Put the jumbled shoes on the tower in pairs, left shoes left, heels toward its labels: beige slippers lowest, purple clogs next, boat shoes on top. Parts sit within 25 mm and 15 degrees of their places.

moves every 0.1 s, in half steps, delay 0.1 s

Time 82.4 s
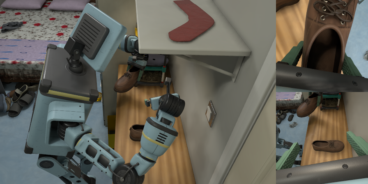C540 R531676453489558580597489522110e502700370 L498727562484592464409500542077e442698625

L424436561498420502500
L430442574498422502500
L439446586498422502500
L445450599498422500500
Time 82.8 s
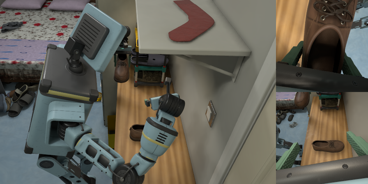C540 R531676453489558580597489522110e502700370 L482714577507591460401500484077e410691630

L447454607498422500500e365486482
L449456612498422500500e383494474
L449456612498424500500e401498471
L449456610500426498500e418496469
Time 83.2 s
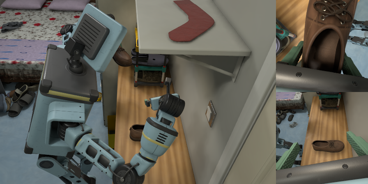C540 R531676453489558580597489522110e502700370 L471704600528591470427500431077e384689625

L452460604500430498500e435496472
L464470579500448500500
L478480551500466500500
L492490525500484500500
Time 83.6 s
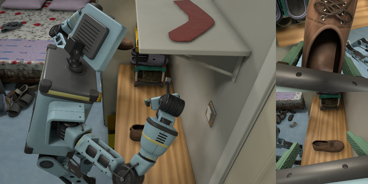C540 R531676453489558580597488522110e502700370 L461697620539591485465500406077e374688620

hold
L500498500
hold
L502498500500500498500
L510496512500496498500
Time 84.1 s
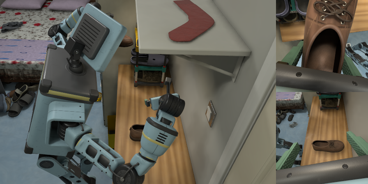C540 R531676453489558580597489522110e502700370 L460696622539591487469500405077e374688620

L522494530500492498500
L540492557500486498500
L555490577498482498500
L568490587498480498500
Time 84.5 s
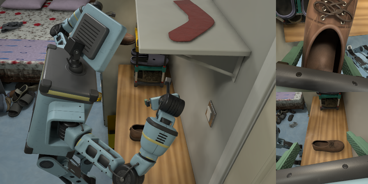C540 R531676453489558580597488522110e502700370 L466695631541591490476500403077e382687624

L574490588500480498500
L577492576502482498500
L581494565502484498500
L588498550500488498500
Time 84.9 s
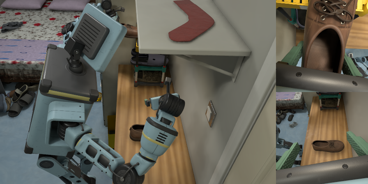C540 R531676453489558580597489522110e502700370 L482694648542591496490500400077e402689629

L594500536500492498500
L597502529502494500500e607502498
L599502525502496500500e605492490
L598502523500496500500
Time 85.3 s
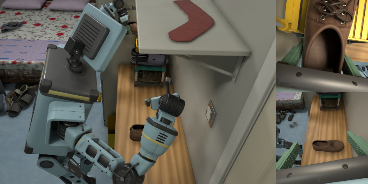C540 R531676453489558580597489522110e502700370 L502696656541591498496500400077e426690629

L596502521
L586504519502498500500
L571504515502498500500
L545506509502498500500
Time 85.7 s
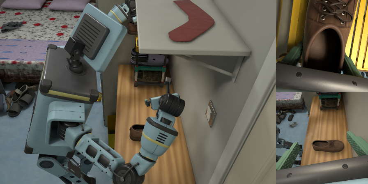C540 R531676453489558580597489522110e502700370 L521698661539592499498499400077e446686623

L524506504
L510504503
L504502501500500500518
L502500500
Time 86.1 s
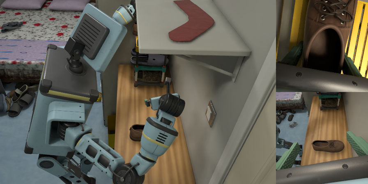C540 R531676453489558580597489522110e502700370 L526700662538592500499500400077e449685621

hold
hold
L500502500
hold
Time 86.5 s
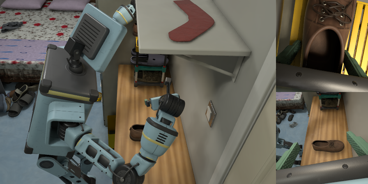C540 R531676453489558580597489522110e502700370 L526699662538593500499500400095e450684621

hold
hold
L484496500
L466492499
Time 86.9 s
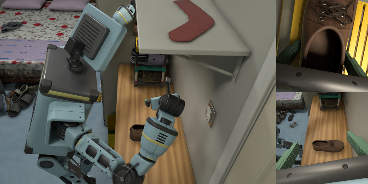C540 R531676453489558580597489522110e502700370 L525699661538593500499500400095e449685622

L438484499
L413478497
L400474495
L398476491
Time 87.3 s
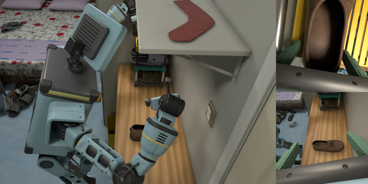C540 R531676453489558580597489522110e502700370 L508695661538592500499500400095e433689628

L413486475500500502500
L432498453500500502504
L460514427
L482528404500500502508
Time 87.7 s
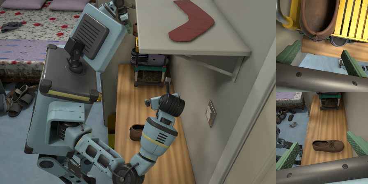C540 R531676453489558580597489522110e502700370 L494694652538592500500501400099e415691630

L497538386
L504544379498500502503
L506546378
L508546378
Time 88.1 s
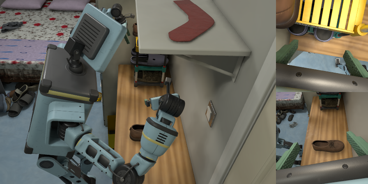C540 R531676453489558580597489522110e502700370 L494703627538593501500501400106e406691630

L510544378498500500500
L512546378498500500504
L512548380e540508504
L514548383e553510500
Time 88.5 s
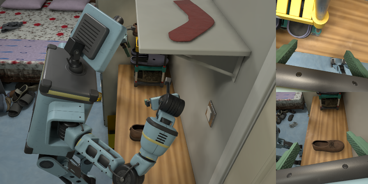C540 R531676453489558580597489522110e502701370 L496712601538593501501501400110e411693630

L514546383500500500500e573516497
L516550383e588526493
L517550385498498500500e597530486
L515550385e605528475
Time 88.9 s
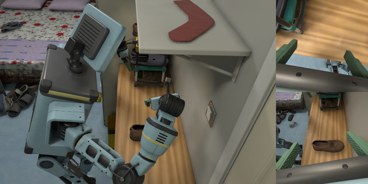C540 R531676453489558580597489522110e502701370 L500723576538593501501501400110e429697629

L515548385
L515548385
L515550385
L517548387
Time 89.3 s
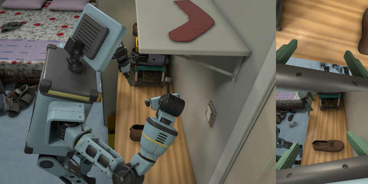C540 R531676453489558580597489522110e502700370 L503733550538593501502500400110e454705619

L517548385500498500500e607514423
L516548383e600504416
L516546383e590496410
L515548385498500500500e577502404
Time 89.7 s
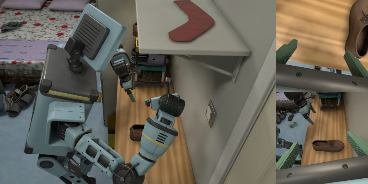C540 R531676453489558580597489522110e502700370 L507744525538593502503501400110e476707600

L517548385e568516397
L517548385498500502500e557528391
L515548389e544530393
L514542397
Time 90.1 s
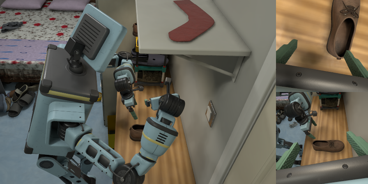C540 R531676453489558580597489522110e502701370 L510754501537593502503501400110e489712577

L510532423
L507520453
L505510479
hold
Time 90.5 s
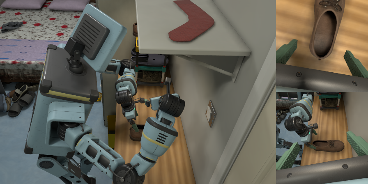C540 R531676453489558580597489522110e502701370 L512760489537593502503501400110e492715565

hold
L500500500500498500500
L500500500
L500500500500500500500
hold
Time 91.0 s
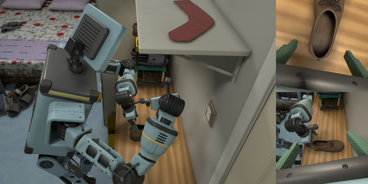C540 R531676453489558580597489522110e502701370 L512760488537593502504500400110e492715565

L508510501
L518522501
L533542499
L545558499
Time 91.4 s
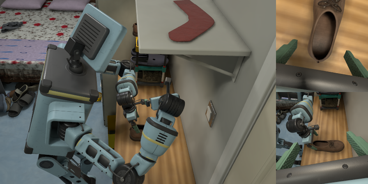C540 R531676453489558580597489522110e502701370 L514763489537593502503500400110e491717565

L547564499e494520499
L545560499498502500500e494516497
L540556500
L535548499
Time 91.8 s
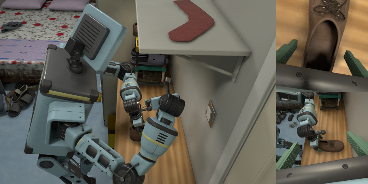C540 R531676453489558580597488522110e502700370 L524776489537593501502500400110e490722564

L524536500
L516522500
L508510501
hold
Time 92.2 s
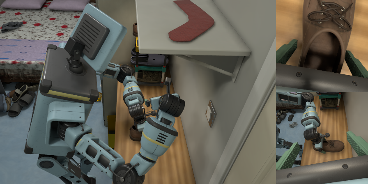C540 R531676453489558580597489522110e502700370 L529783489537593501502500400110e489724563

hold
L500500500500498500460
L500500500500498500460
L500500500500500500460
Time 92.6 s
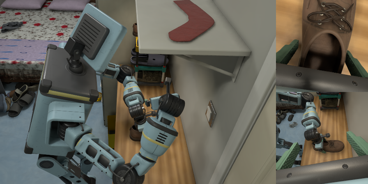C540 R531676453489558580597489522110e502700370 L529783489538593501503500400091e489724563

L500500500500502500460
L500500500500500500490
L500500500500500500490
L500500500500500500490
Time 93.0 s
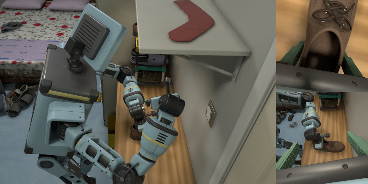C540 R531676453489558580597489522110e502700370 L529783489537593501503500400080e489724563

L500500500500500500490
L500500500500500500490
hold
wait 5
L500484500
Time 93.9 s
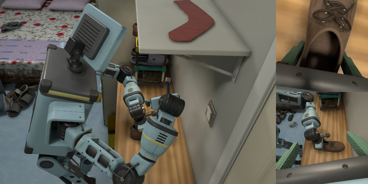C540 R531676453489558580597489522110e502700370 L529783489537593501503500400078e489724563

L498464500500502498500
L496434499e511464506
L492410501501500496500e515452508
L491396509e512448514
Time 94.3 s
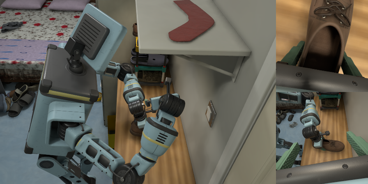C540 R531676453489558580597488522110e502700370 L528771489538592501503500400078e491718565

L487398520501500496500e507452523
L482408542501502496500e499454544
L476418563500504498500e490460565
L473426585500504498500e477464586
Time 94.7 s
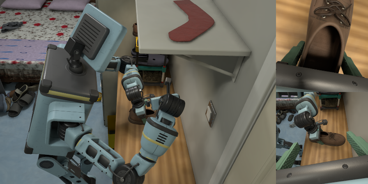C540 R531676453489558580597489522110e502701370 L524751497539592500501500400078e491709574

L469432598500504498500e463464598
L466436604500506498500e452466602
L468436606500506498500e442466603
L468438606502504498500e435468597
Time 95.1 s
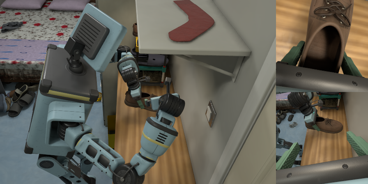C540 R531676453489558580597489522110e502701370 L517737519540592498497499400078e481701595

L466436604502504498500e428466590
L466436604500504498500e416468588
L466436606500506500500e407472583
L466436604500506498500e400474574
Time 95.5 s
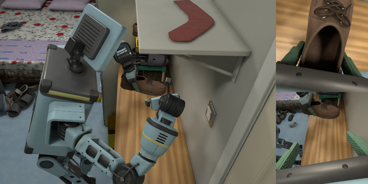C540 R531676453489558580597488522110e502701370 L510724541540591497493500400078e463695614

L464440602500504498500e395476565
L456440601500504498500
L449444597500506498500
L442448592502506498500
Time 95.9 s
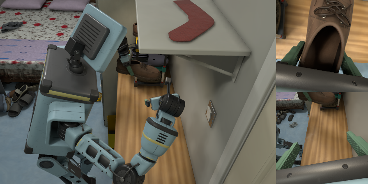C540 R531676453489558580597489522110e502701370 L501711563541591495489499401078e440691626

L434452589502506500500
L424456586500506500500
L417460583500506498500
L411462580500506498500
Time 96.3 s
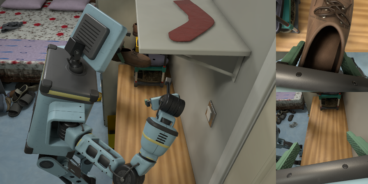C540 R531676453489558580597489522110e502701370 L485702581541591493484500401078e411689630

L409464577500506498500
L412464574500506498500
L419466569500506500500e401510473
L440474552500506500500e434516480
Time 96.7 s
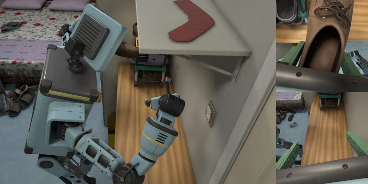C540 R531676453489558580597488522110e502701370 L466694597541591491478500402078e385690625

L462484535
L483492518
hold
hold
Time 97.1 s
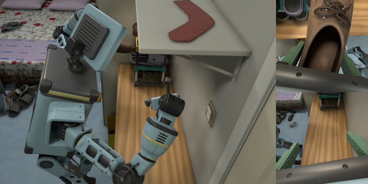C540 R531676453489558580597489522110e502701370 L461692602541591491477500403078e380692623

hold
L500498500498500498500
L501498508499498496500
L503498523499494496500
L509500548499486492500
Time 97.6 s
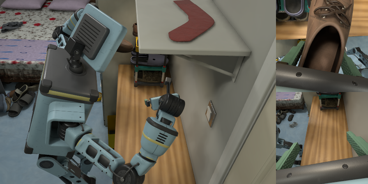C540 R531676453489558580597489522110e502701370 L461692604542590491479500402078e379692623

L515502577498478488500
L523502590498474488500
L534502586498476488500
L550502568500480490500e525500512
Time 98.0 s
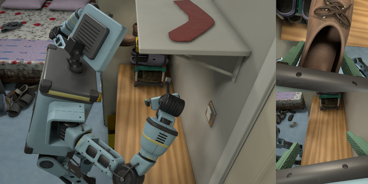C540 R531676453489558580597488522110e502701370 L466694622551586497496499400078e375692621

L568502549501486494500
L583500529501490496500
L593502514
L598500507500498498500
